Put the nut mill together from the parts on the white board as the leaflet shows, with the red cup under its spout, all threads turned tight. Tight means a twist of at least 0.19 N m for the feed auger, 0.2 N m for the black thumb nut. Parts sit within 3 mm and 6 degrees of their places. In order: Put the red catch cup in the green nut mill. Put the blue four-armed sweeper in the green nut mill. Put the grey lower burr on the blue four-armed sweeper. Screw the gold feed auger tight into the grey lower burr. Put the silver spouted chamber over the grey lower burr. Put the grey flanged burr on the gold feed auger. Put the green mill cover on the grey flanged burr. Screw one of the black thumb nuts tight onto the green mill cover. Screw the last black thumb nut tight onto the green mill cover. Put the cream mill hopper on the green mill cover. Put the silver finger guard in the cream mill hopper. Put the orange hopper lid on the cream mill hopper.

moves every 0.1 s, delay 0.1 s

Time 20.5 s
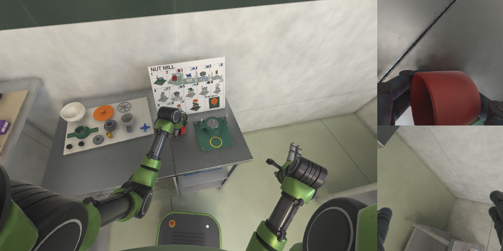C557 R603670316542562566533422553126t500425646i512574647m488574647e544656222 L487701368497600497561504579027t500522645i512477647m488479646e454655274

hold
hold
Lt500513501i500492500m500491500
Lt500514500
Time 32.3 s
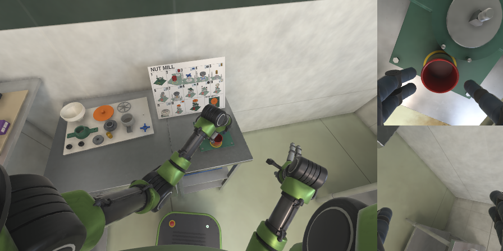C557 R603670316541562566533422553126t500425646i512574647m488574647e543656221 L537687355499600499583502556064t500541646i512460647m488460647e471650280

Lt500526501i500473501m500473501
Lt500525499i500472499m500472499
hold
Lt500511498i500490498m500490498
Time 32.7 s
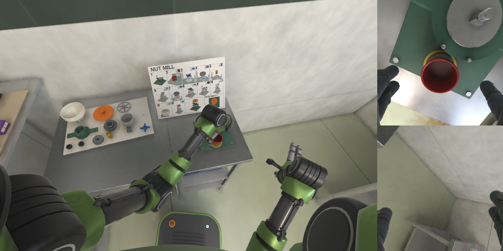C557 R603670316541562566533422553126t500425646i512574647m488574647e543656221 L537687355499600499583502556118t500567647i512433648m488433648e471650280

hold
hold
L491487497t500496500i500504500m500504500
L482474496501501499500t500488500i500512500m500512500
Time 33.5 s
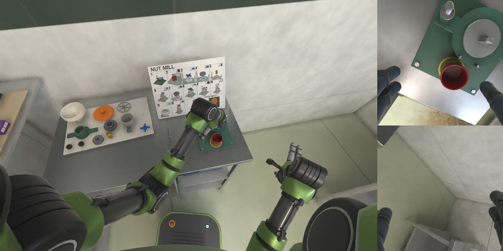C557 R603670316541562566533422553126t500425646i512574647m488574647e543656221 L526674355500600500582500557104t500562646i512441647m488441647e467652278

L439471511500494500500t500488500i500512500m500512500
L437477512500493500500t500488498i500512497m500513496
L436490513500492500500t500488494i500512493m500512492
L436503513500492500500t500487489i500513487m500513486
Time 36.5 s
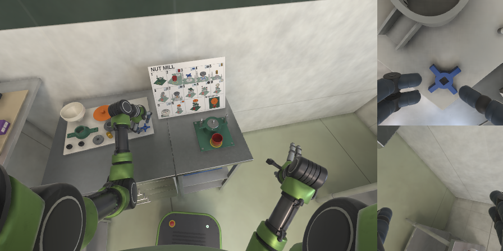C557 R603670316542562566533422553126t500425646i512574647m488574647e544656221 L436697375500600500556500583044t500531629i512470631m488470630e441655277

L502509499501500500500
L502513498
L502512499
L501510499
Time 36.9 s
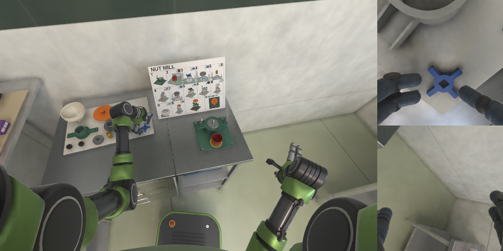C557 R603670316542562566533422553126t500425646i512574647m488574647e544656221 L437701375500600500556500583044t500531629i512470631m488470630e441655276

L500508499
hold
hold
hold
Lt500496500i500504499m500504500
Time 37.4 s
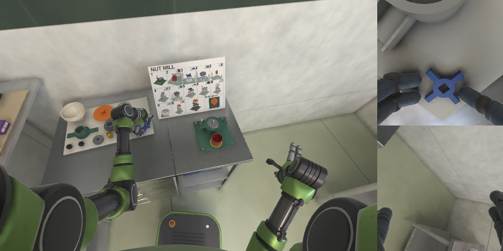C557 R603670316542562566533422553126t500425646i512574647m488574647e544656221 L437703375500600501556499583044t500531629i512470631m488470630e441655275

Li500505499m500505500
Lt500495500i500505500
Lt500496500i500505500m500505500
Lt500496500i500505500m500505500
Lt500496500i500505500
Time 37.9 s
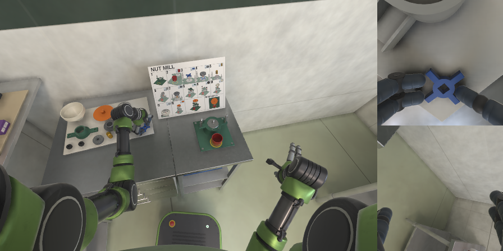C557 R603670316542562566533422553126t500425646i512574647m488574647e544656221 L437703375500600501556499583034t500526629i512475630m488475630e441655275

Lt500498500i500505500m500505500
Lt500499500i500501500m500501500
Lt500498499i500501499m500501499
hold
Lt500497499i500502499m500502499
L500499499
L500497499
L500492499
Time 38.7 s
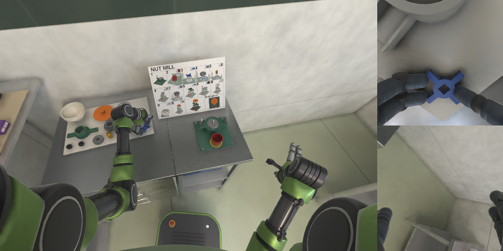C557 R603670316542562566533422553126t500425646i512574647m488574647e544656221 L437703375500600501556499583029t500524629i512478630m488478630e441655275

L500487499
L500484499
L500484499
L500488499
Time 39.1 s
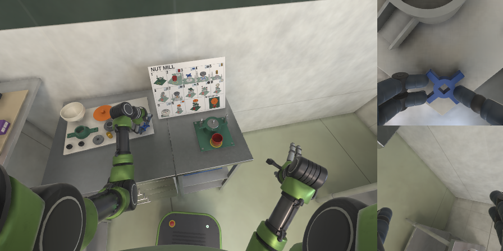C557 R603670316542562566533422553126t500425646i512574647m488574647e544656221 L437700375500600501556499583029t500524629i512478630m488478630e441655275

hold
hold
hold
L509497501500504500500
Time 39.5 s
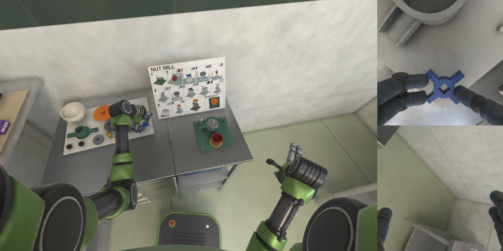C557 R603670316542562566533422553126t500425646i512574647m488574647e544656221 L437697375500600501556499583029t500524629i512478630m488478630e441655276

L520494503500508500500
L531490504500514500500
L538488505500517500500
L544487506500520500500
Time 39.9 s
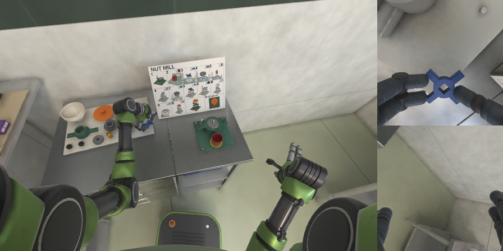C557 R603670316542562566533422553126t500425646i512574647m488574647e544656221 L444695376500600500565500576029t500524629i512478630m488478630e442654278

L547486507500521500500
L548486507500522500500
L548485507500522499500
L548486507499523499500
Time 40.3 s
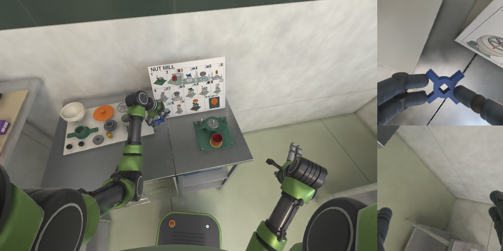C557 R603670316542562566533422553126t500425646i512574647m488574647e544656221 L461690379500600501583500556029t500524629i512478630m488478630e446652283

L549485507499523499500
L549486507500522499500
L548485507500522499500
L548485506500522499500
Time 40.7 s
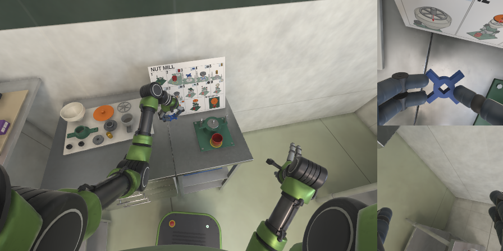C557 R603670316542562566533422553126t500425646i512574647m488574647e544656221 L478685382500600500595500531029t500524629i512478630m488478630e451648292

L548485506500522499500
L548486506500522499500
L548486506500522499500
L548486506500522499500
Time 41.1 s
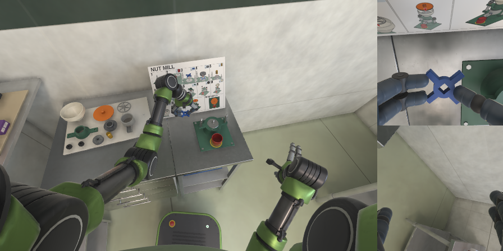C557 R603670316542562566533422553126t500425646i512574647m488574647e543656221 L495681385501600499600499504029t500524629i512478630m488478630e457642301

L547486505500522499500
L546487502500522499500
L545489498500522499500
L543493492500522499500
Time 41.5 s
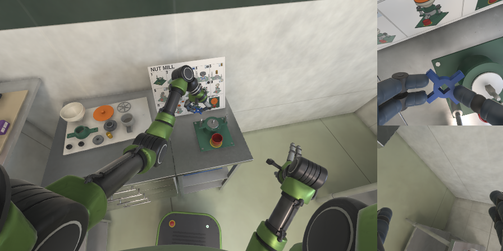C557 R603670316542562566533422553126t500425646i512574647m488574647e543656221 L512676387501600499597499476029t500524629i512478630m488478630e466633309

L539497485500521499500
L533502479501519499500
L527507476501516500500
L521510477500513500500
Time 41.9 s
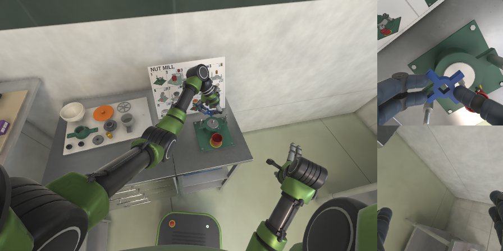C557 R603670316541562566533422553126t500425646i512574647m488574647e543656221 L526676382501600499588498452029t500524629i512478630m488478630e474627312

L515509480500510499500
L508506488500506499500
hold
L500500498
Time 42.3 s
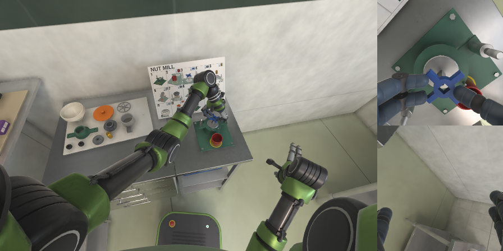C557 R603670316541562566533422553126t500425646i512574647m488574647e543656221 L532679376502600499582498443029t500524629i512478630m488478630e477629310

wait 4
L498499499
hold
hold
L498499498
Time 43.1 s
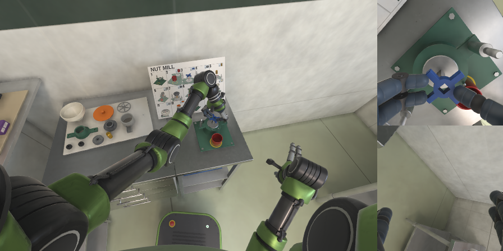C557 R603670316541562566533422553126t500425646i512574647m488574647e543656221 L532679376502600499582498443029t500524629i512478630m488478630e477629310

hold
hold
L498501499500501501500
L497502500
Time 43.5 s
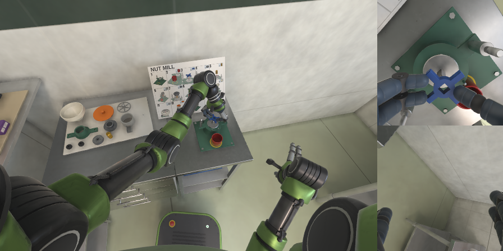C557 R603670316541562566533422553126t500425646i512574647m488574647e543656221 L531679376502600499582498443029t500524629i512478630m488478630e477629309

L497504500
L498506499
L499508499
L499510498
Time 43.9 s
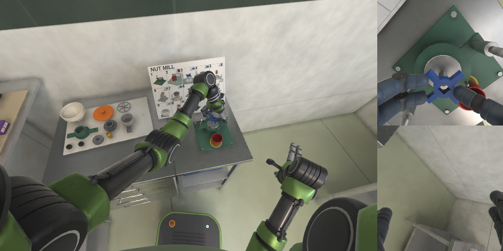C557 R603670316541562566533422553126t500425646i512574647m488574647e543656221 L531680376501600499581499442029t500524629i512478630m488478630e477629310

L499510499
L499509499
L499509499
L499509499
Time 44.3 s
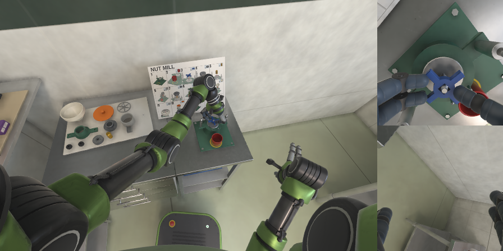C557 R603670316541562566533422553126t500425646i512574647m488574647e543656221 L531684376501600499581499442029t500524629i512478630m488478630e477629310

L499509499
L499508499
L499507499
L499505499
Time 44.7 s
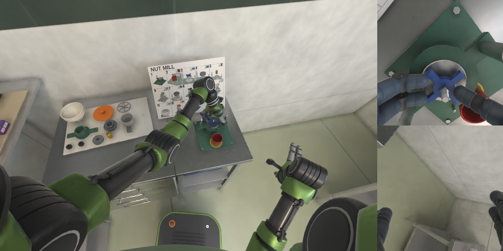C557 R603670316541562566533422553126t500425646i512574647m488574647e543656221 L531688376501600499581499442029t500524629i512478630m488478630e477629310

L499503499
hold
hold
hold
Lt500499500i500501500m500501500
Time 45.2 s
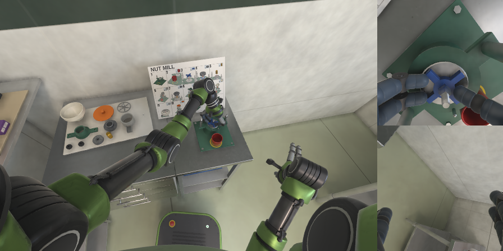C557 R603670316541562566533422553126t500425646i512574647m488574647e543656221 L531689376501600499581499442030t500525629i512478630m488477630e477629310

Lt500501500i500499500m500499500
Lt500503500i500498500m500498500
Lt500504500i500496500m500496500
Lt500505500i500495500m500495500
Lt500507501i500494500m500494500
Lt500507501i500494500
Lt500506501i500495500m500496500
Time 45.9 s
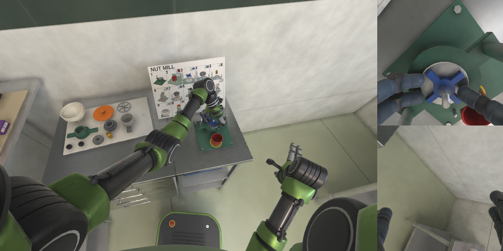C557 R603670316541562566533422553126t500425646i512574647m488574647e543656221 L531689376501600499581499442041t500530629i512473630m488472630e477629310

Li500496500m500499500
L499499499t500503501i500499500
L499495499
L499490499i500501500
L500480499t500498500
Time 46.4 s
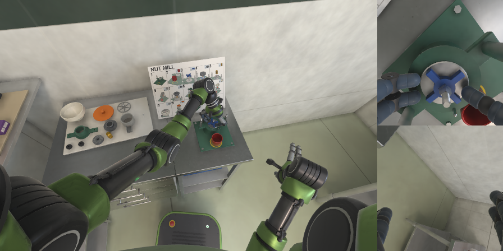C557 R603670316541562566533422553126t500425646i512574647m488574647e543656221 L531689376501600499581499442048t500534629i512469630m488470630e477629310

L500473499t500497500
L499477498t500497500
Lt500498500
L499496499
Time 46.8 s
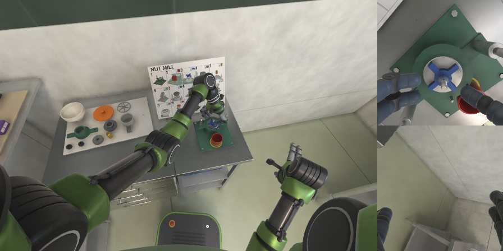C557 R603670316541562566533422553126t500425646i512574647m488574647e543656221 L531681376501600499581499442046t500532630i512470630m488470630e477629309

hold
hold
hold
Lt500505506i500495506m500495506
